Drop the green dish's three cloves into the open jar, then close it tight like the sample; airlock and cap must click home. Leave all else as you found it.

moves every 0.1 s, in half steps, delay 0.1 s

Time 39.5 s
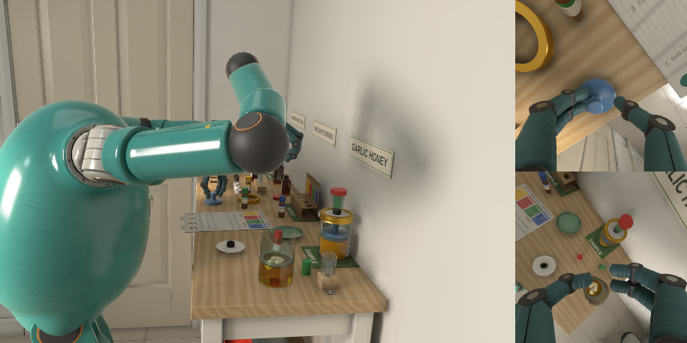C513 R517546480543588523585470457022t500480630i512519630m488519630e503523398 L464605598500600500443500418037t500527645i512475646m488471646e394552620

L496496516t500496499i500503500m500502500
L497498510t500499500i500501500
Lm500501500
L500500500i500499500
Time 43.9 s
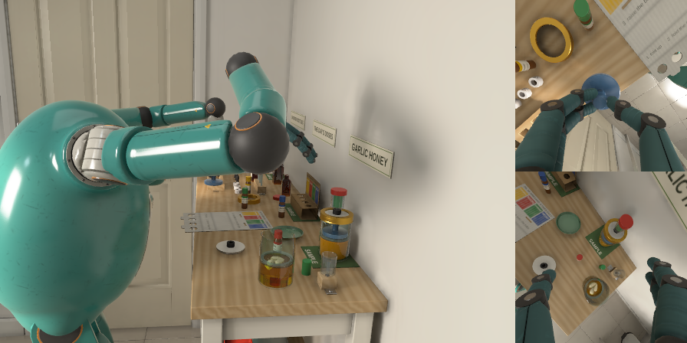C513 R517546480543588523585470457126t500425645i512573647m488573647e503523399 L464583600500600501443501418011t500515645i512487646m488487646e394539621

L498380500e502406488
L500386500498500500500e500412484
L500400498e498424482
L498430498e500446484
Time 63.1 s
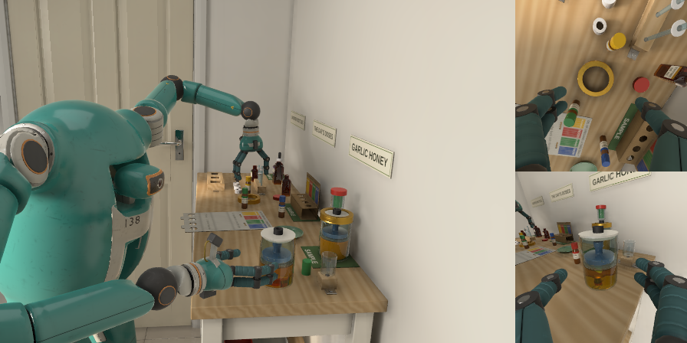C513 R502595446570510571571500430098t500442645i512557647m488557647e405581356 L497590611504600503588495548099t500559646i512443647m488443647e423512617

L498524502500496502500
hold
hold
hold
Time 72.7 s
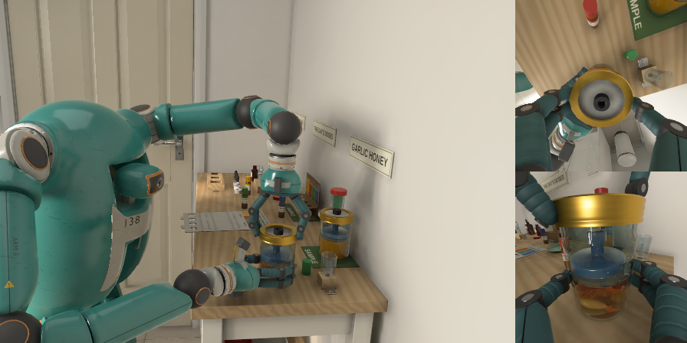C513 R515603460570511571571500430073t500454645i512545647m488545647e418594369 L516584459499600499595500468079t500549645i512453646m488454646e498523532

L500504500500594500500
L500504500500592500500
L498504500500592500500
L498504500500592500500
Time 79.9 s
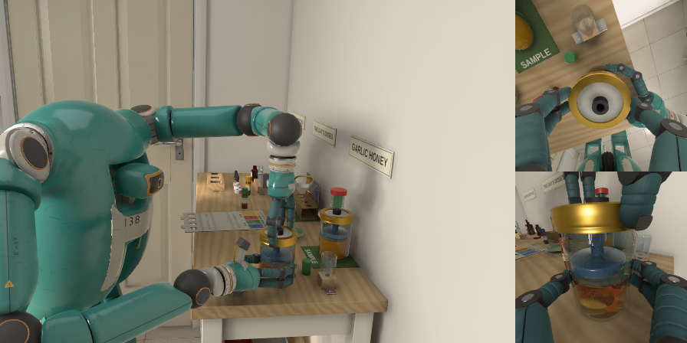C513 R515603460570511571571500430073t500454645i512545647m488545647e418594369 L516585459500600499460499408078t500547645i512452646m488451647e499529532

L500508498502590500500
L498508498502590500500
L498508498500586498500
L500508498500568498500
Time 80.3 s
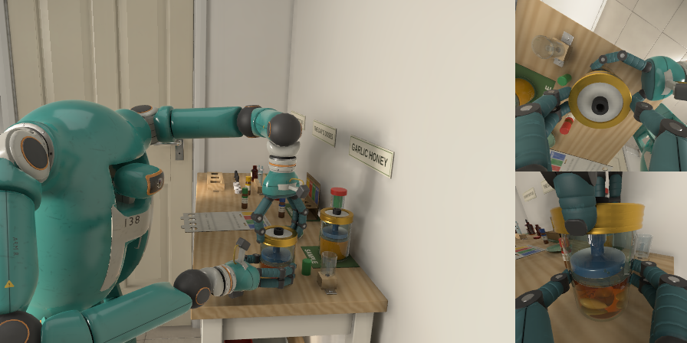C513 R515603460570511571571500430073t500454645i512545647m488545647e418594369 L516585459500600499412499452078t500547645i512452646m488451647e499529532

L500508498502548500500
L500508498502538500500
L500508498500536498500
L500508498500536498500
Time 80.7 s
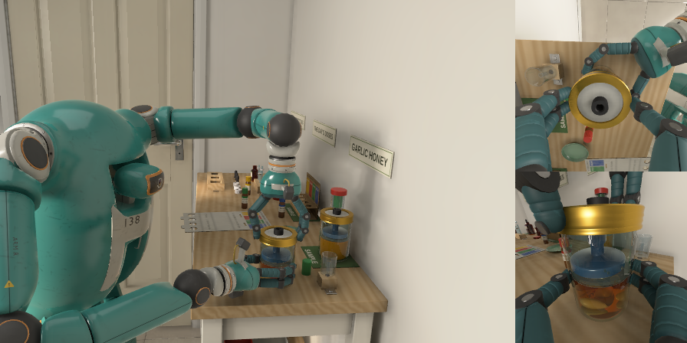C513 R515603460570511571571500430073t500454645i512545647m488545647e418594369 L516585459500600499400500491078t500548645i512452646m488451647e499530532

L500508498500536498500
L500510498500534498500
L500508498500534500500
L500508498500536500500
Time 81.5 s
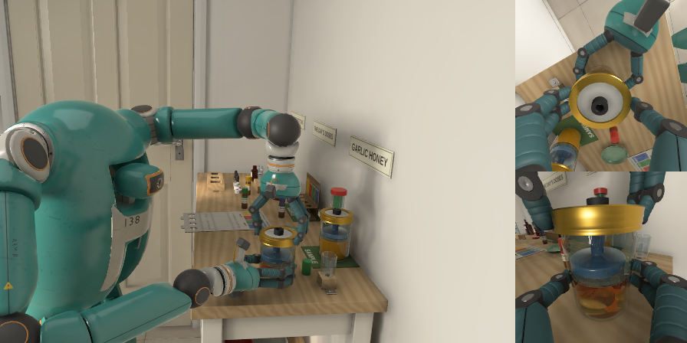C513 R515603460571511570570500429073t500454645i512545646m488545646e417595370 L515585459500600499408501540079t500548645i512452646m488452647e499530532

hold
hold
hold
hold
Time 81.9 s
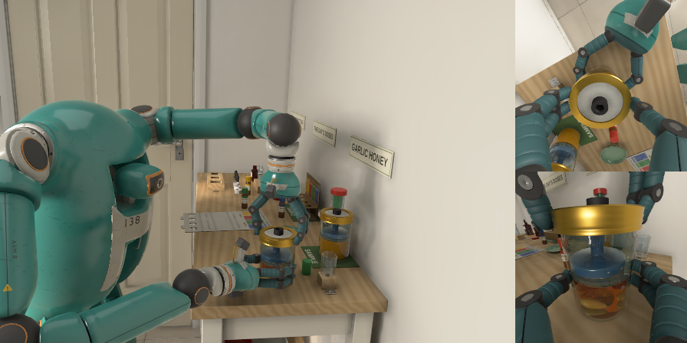C513 R515603460570511570571500429073t500454645i512544647m488545647e417595370 L515585459500600499407500537078t500548645i512452647m488452647e499530532

R500500500500500500500
L500502500500502500500
L500502500500516500500
L500504500500528500500
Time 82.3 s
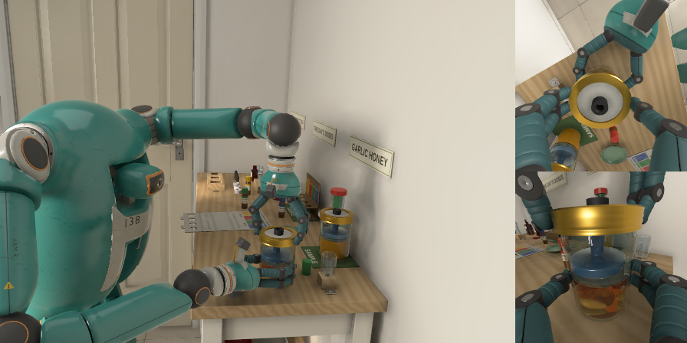C513 R515603460570511570571500429073t500454645i512544647m488545647e418594370 L515585459500600499407500537078t500548645i512452647m488451647e499530532

L500504500500522500500
hold
hold
hold
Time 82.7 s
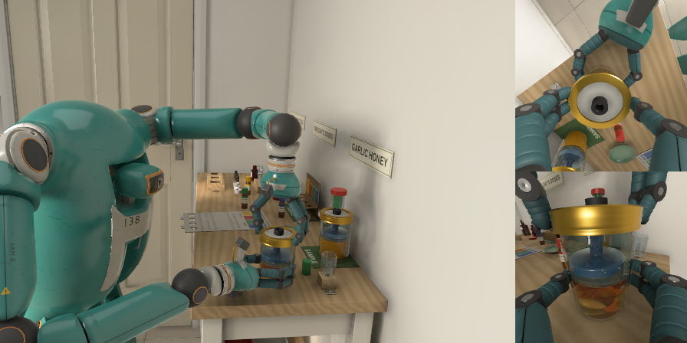C513 R515603459572511568569500427073t500453645i512544646m488544646e415598372 L515585459500600499411500546079t500548645i512452646m488452647e499531532

hold
hold
hold
hold
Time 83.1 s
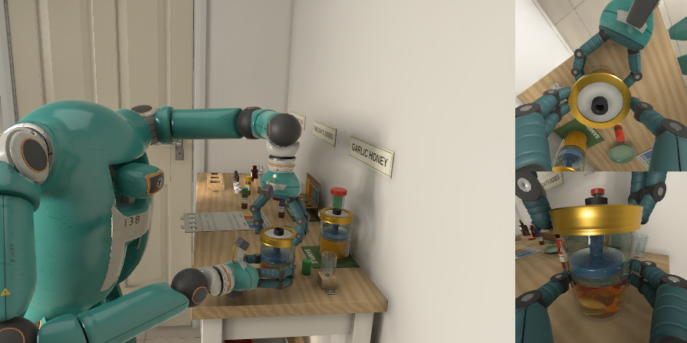C513 R515603459573511568568500427073t500453645i512544646m488544646e415598373 L516585459500600499411500546079t500548645i512452646m488452647e499531532

Rt500547485i500463492m500464492 Lt500455487i500539492m500539492
Rt500524496i500482498m500482498 Lt500477498i500519499m500519499
Rt500499500i500500501m500500501 Lt500501500i500500501m500500501
Rt500499500i500501500m500501500 L500504500t500501500i500498500m500498500
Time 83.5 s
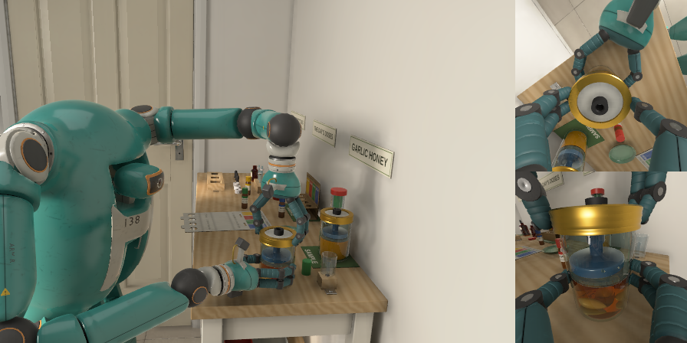C513 R515603459573511568568500427074t500453645i512544646m488544646e415598372 L516585459500600499411500546079t500548645i512452647m488451647e499531532

Rt500498500i500503500m500503500 Lt500502500i500498500m500497500
Rt500497500i500503500m500503500 Lt500503500i500497500m500497500
Rt500492500i500509500m500509500 Lt500506500i500495500m500495500
Rt500493500i500509500m500509500 Lm500497500
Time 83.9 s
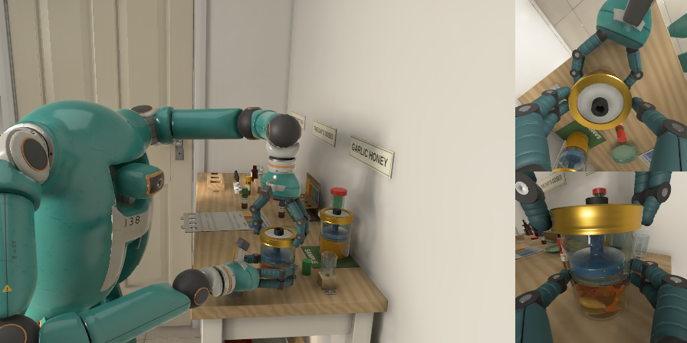C513 R515603460571511570570500429080t500450645i512547646m488547646e417596370 L515585459500600499413500549086t500552645i512449647m488448647e499531532

Rt500496500i500506500m500506500 Li500498500
Lt500500501
hold
hold
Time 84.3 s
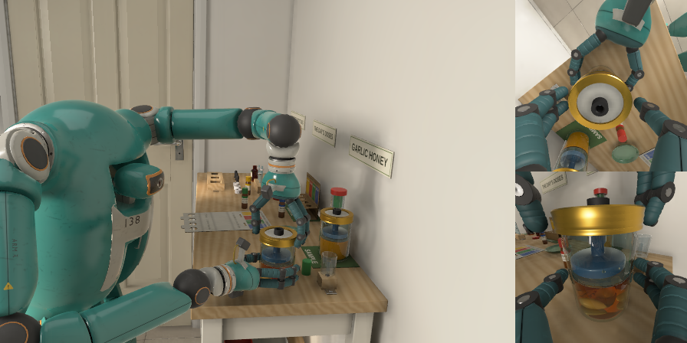C513 R515603460570511570571500429094t500444645i512555647m488555647e417595370 L516585459500600499413501549094t500556645i512445647m488445647e499531532

hold
hold
hold
L500490500
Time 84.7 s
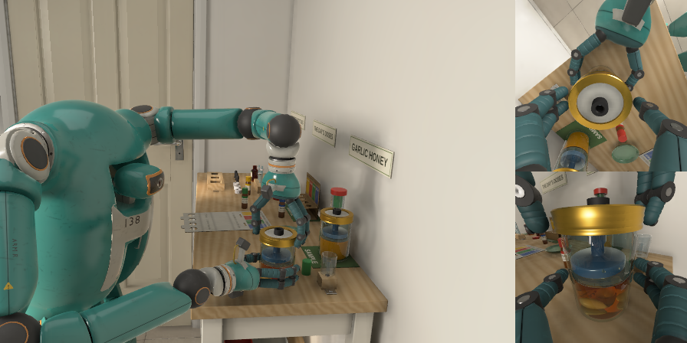C513 R515603460570511570571500429094t500444645i512555647m488555647e417595370 L516585459500600499413501549093t500556646i512445647m488445647e499531532

L500472500
L496446514499498496500
L488424531494494487500
R495496495 L479414556489490478500
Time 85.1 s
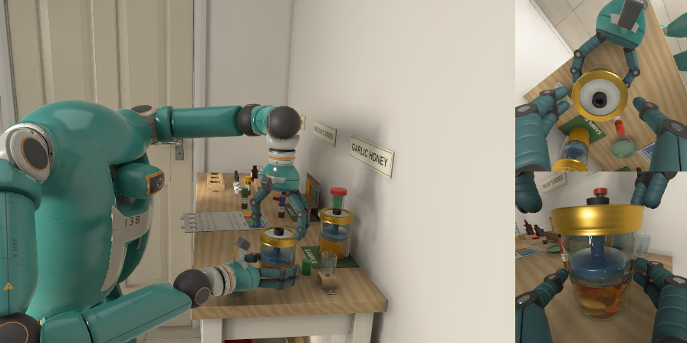C513 R515603460570511570571500429094t500444645i512555647m488555647e417595370 L515579460501600498413502549093t500556646i512445647m488445647e499527533

R485488488t500502500i500499500m500499500 L472418581485486472500
R477470477495502507500t500514500i500491500m500491500 L466426594482484467500
R468444468490504517500t500515500i500488500m500488500 L463430598478484467500
R475422471482508528500t500510500i500488500m500488500e505466474 L464438596479486471500
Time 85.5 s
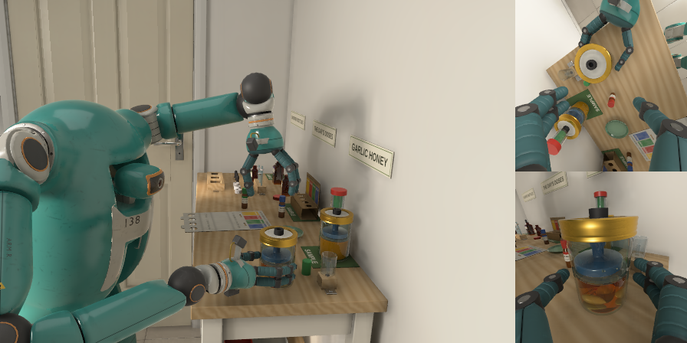C513 R512600457570513570570500429088t500448645i512553647m488553647e414594367 L510561476522597488411525539093t500556646i512445647m488445647e496518555

R492412483473514537500i500488500m500488500e561438478 L466444590483488476500
R509404491468520542500t500501500i500488500m500488500 L473454573488490482500
R519402494468524546500t500492500i500498500m500498500 L484470550493494491500
R530396500472526545500t500498501i500499500m500499500 L493484527497498496500
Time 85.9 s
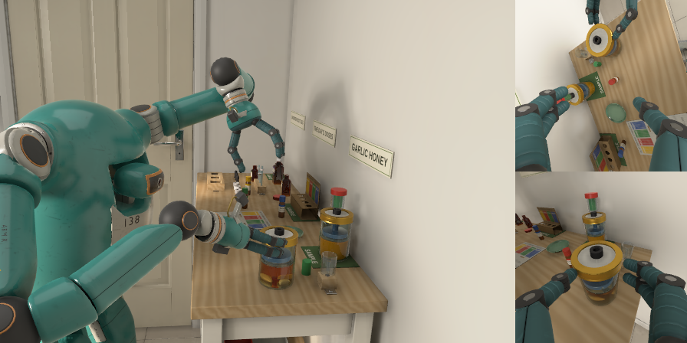C513 R510582452569543558563504422064t500457645i512538647m488538647e425582363 L503549495542588479415546526093t500556646i512445647m488445647e485512579

R542394505481530540500t500507499i500494499m500494499 L497494510
R559412513488532535500t500503500i500496500m500496500
R580446520492532529500t500509500i500495500m500495500
R590498525493530527500t500510499i500494499m500494499
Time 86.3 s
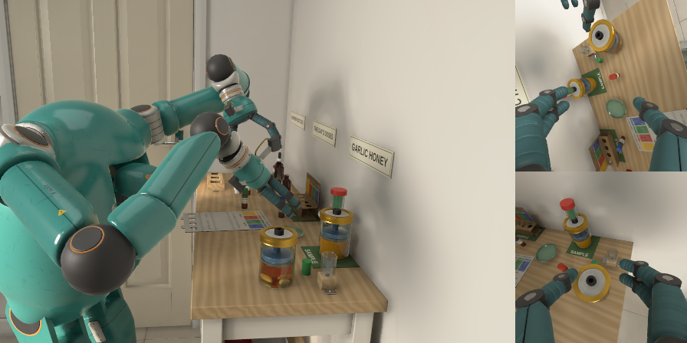C513 R519562453562570535543507410058t500459645i512533646m488533646e453558374 L502546498544587478416549524093t500556646i512445647m488445647e483511583

R582548522491530525500t500528493i500480495m500480495
R566580518489528523500t500504500i500500501m500500501
R549592514488524519500t500497502i500505502m500505502
R533580508488518513500t500491503
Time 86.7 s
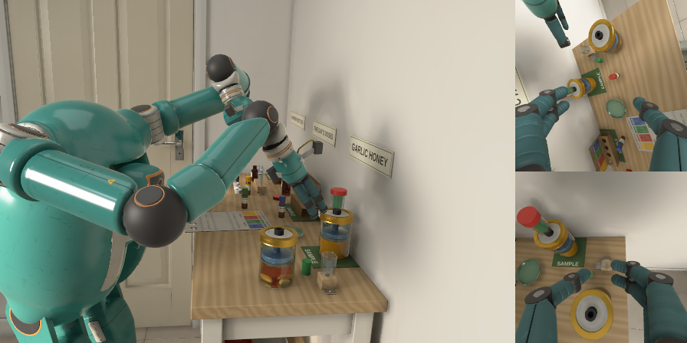C513 R536569457552583517520507402028t500477642i512521644m488521644e466551391 L502547498544587478416548524093t500556646i512445647m488445647e483511583

R520556503493510507500
R508530501i500502500m500502500
R502514500498500500500
hold
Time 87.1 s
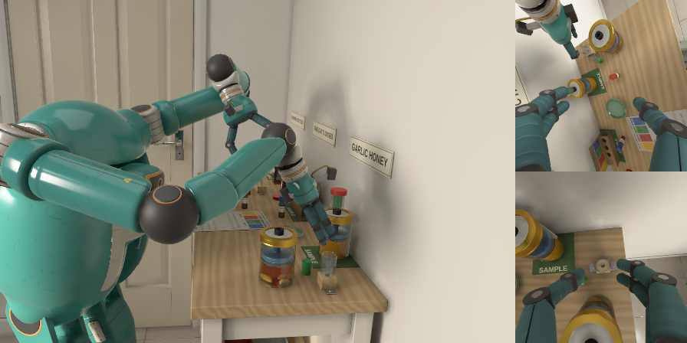C513 R540581458548588508511503401045t500468645i512530647m488530647e468553398 L502546498544587478416548524093t500556646i512445647m488445647e483511583

hold
hold
R504516501
R508534501498500500500
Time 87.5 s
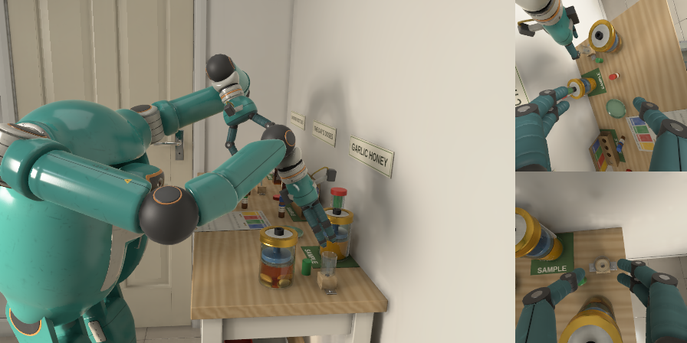C513 R540582458548588507512502401046t500468645i512531647m488531647e468553398 L502546498544587478416548524093t500556646i512445647m488445647e483511583

R514552502
R516558500498502500500
R512552502e497530512
R508538501
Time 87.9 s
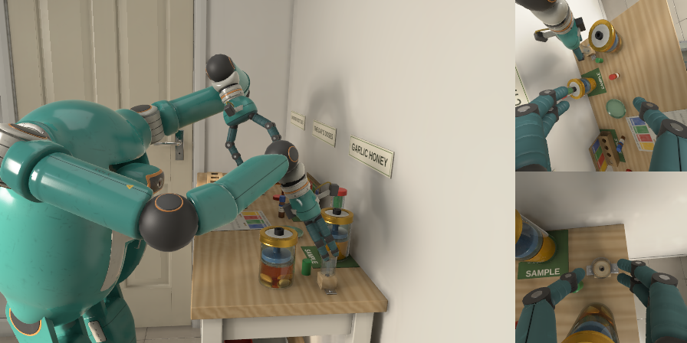C513 R543592459548588506511501401046t500468645i512531647m488531647e468557400 L502547498544587478416548524093t500556646i512445647m488445647e483511583

R504522501
R502506500
hold
Rt500504500i500495500m500495500
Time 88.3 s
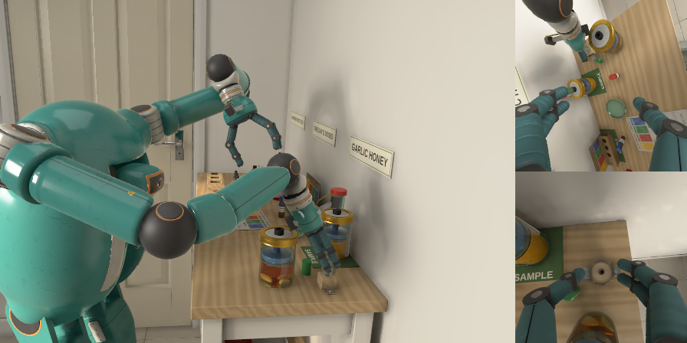C513 R544597459548588506511501401046t500468645i512531647m488531647e467561401 L502546498544587478416548524093t500556646i512445647m488445647e483511583

Rt500505500
Rt500505500i500494500m500495500
Rt500505500i500494500m500495500
Rt500505500i500494500m500495500
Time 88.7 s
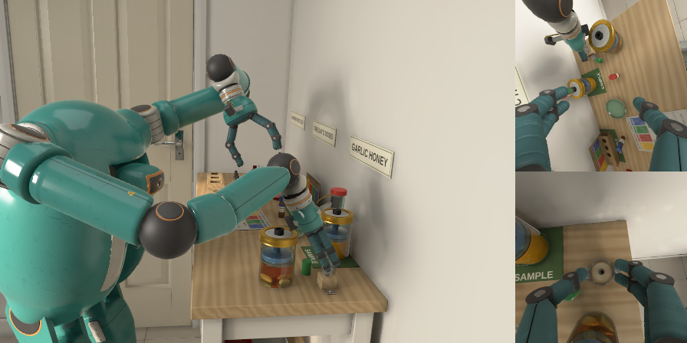C513 R544597459548588506511501401037t500472645i512526647m488527647e467561401 L502546498544587478416548524093t500556646i512445647m488445647e483511583

Rt500505500i500494500m500495500
Rt500501500i500499500m500495500
Rm500494500
Rt500507498i500493498m500495499
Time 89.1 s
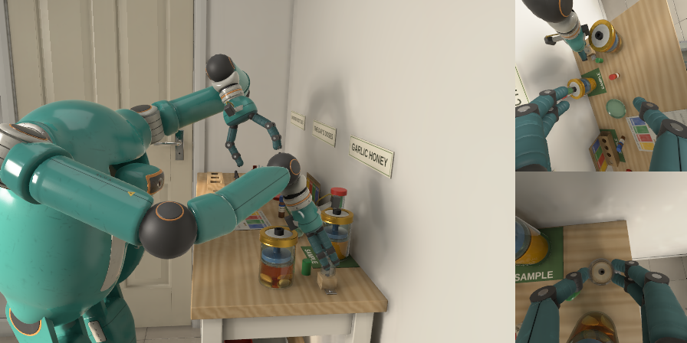C513 R544597459548588506511501401030t500476646i512522647m488522647e467561401 L502546498544587478416548524093t500556646i512445647m488445647e483511583

Rt500520492i500484494m500487495
Rt500525490i500481493m500484493
hold
Rm500484494
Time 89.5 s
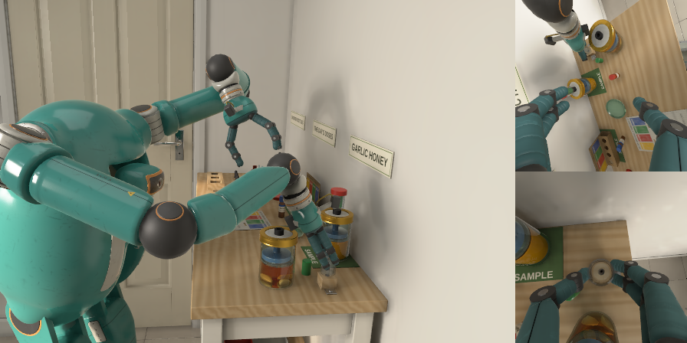C513 R544597459548588506511501401026t500477645i512521646m488520646e467561401 L502547498544587478416548524093t500556646i512445647m488445647e483511583

hold
Rm500483494
hold
Rt500524490i500480493m500482493
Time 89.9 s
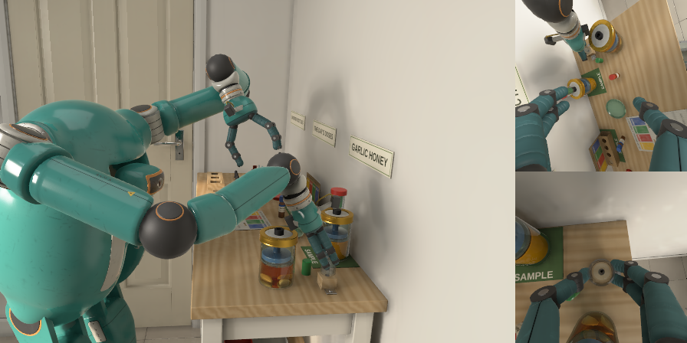C513 R544597459548588506511501401026t500478645i512521646m488520646e467561401 L502546498544587478416548524093t500556646i512445647m488445647e483511583

R500498500t500525490
R500486500
R500472500t500525489m500481493
R500458500t500526489i500479492
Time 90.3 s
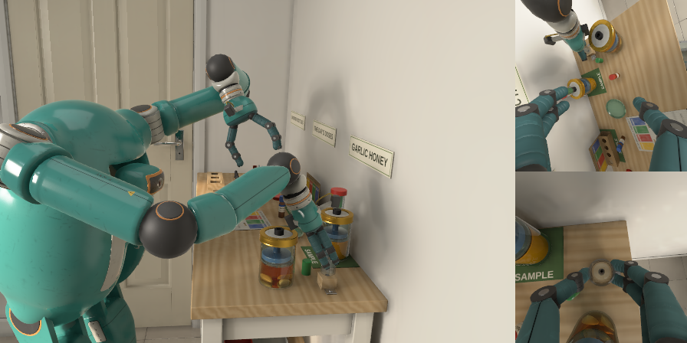C513 R544596459548588506511501401026t500478645i512521647m488520646e468560401 L502547498544587478416548524093t500556646i512445647m488445647e483511583

R498444500498498500500
R492422501498494502500
R482406502500492502500
R462402501499490504500
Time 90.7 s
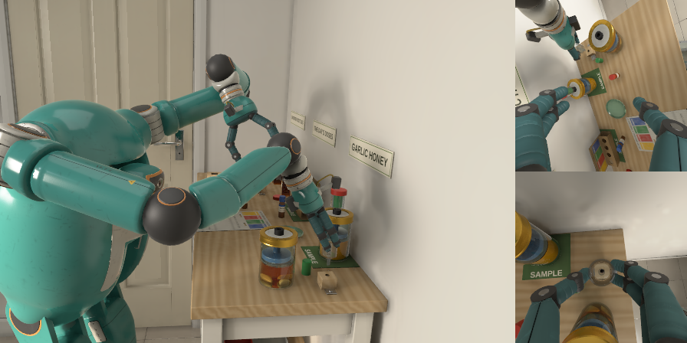C513 R543584459548588506513500401026t500478645i512521646m488520646e469553401 L502547498544587478416548524093t500556646i512445647m488445647e483511583

R441406503499488504500t500526488i500478492m500480492e500462484
R423420502499486504500t500528487i500477491m500478491
R411442505499488504500t500530485i500475490m500476490e490470466
R409466505500490502500e483456456
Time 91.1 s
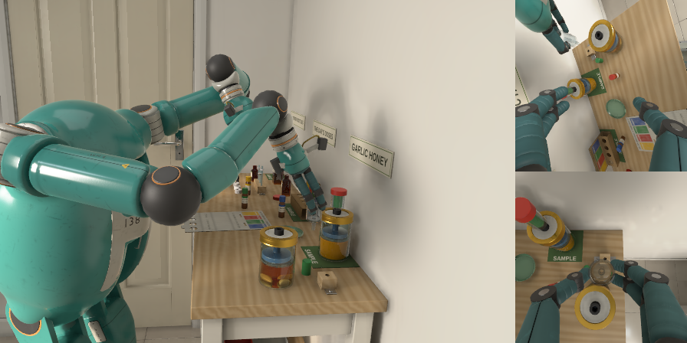C513 R531564459545589510522500402026t500478645i512521646m488520646e469544397 L502547498544587478416548524093t500556646i512445647m488445647e483511583

R417492504500492502500e481462457
R447514501e487488474
R482526502
R498520502500500502500
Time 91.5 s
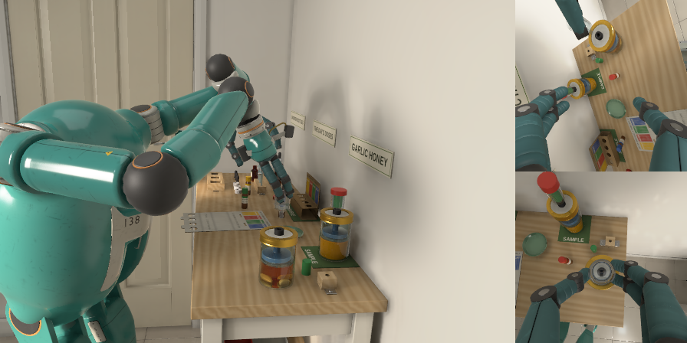C513 R515560460544589512527499404025t500478645i512521646m488520646e466538388 L502546498544587478416548524093t500556646i512445647m488445647e483511583

hold
hold
R500500500
R500502500
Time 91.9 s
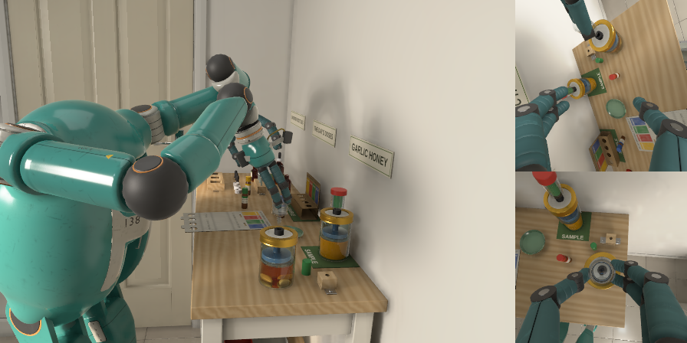C513 R514563460543589512527499404025t500478645i512521646m488520646e466539388 L502546498544587478416548524093t500556646i512445647m488445647e483511583

R502510500498500502500
R502516500496500501500
R502516500
R500514500
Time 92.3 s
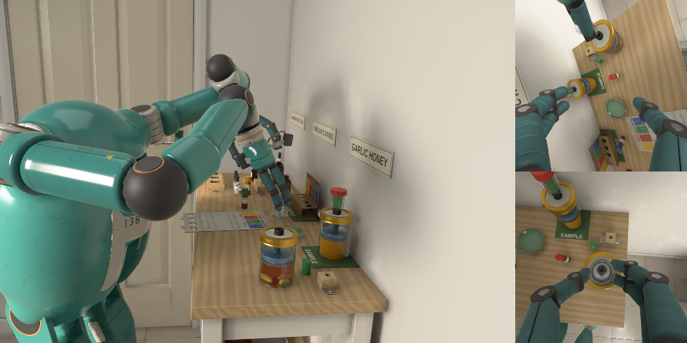C513 R515565460543590510527498404025t500478645i512521646m488520646e466540389 L502547498544587478416548524093t500556646i512445647m488445647e483511583

R500514498
R500516498
R500510500
R500504500
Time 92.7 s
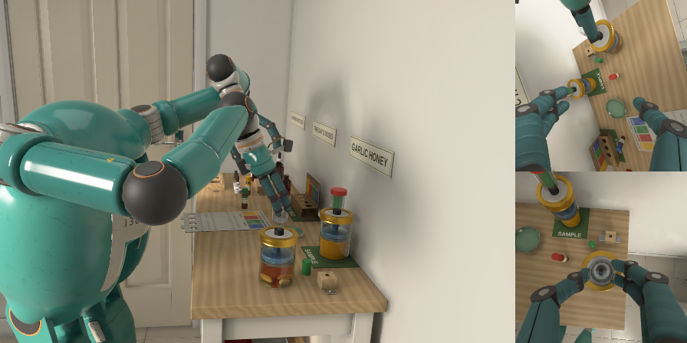C513 R515568460543590510527498404025t500478645i512521646m488520646e466542388 L502546498544587478416548524093t500556646i512445647m488445647e483511583

hold
R500500500
R500500500t500532483i500472488m500474488
R500508500t500534482i500471487m500472487
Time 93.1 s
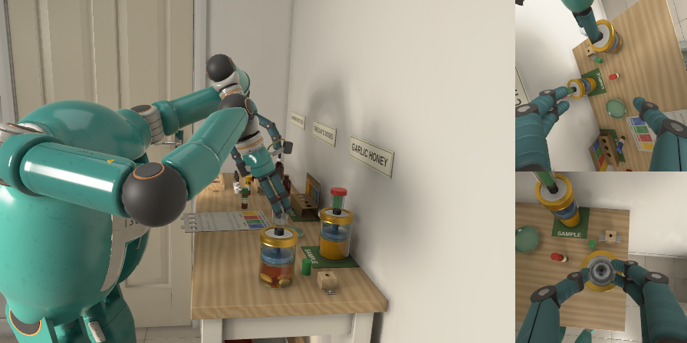C513 R515568460543590510527498404025t500478645i512521646m488520646e466542388 L502547498544587478416548524093t500556646i512445647m488445647e483511583

R500516500i500470487
R500520500
R500518500
R500520500
